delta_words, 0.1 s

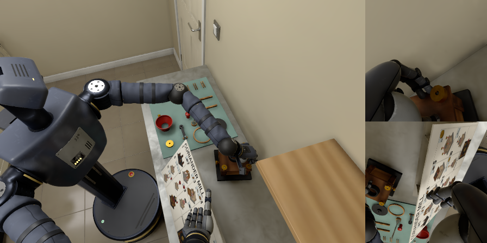R 26 644 149, 17 24 96, -10 97 -23, 96, tips 15 -12 123, 21 106 124, 4 106 125, -13 107 122, -28 104 102. L 231 908 388, 1 100 0, -96 0 -28, 31, tips 15 -24 125, 24 -70 126, 6 -70 125, -10 -40 66, -21 -39 59. Base. Camera 1019, -6 82 57, 100 7 0

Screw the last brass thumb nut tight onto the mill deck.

R down 1 near 3 tipaway 0t500500500r500500500 L right 10 near 32 tipaway 0 close 1t500500500i500500500m500499500r500500500l500500499
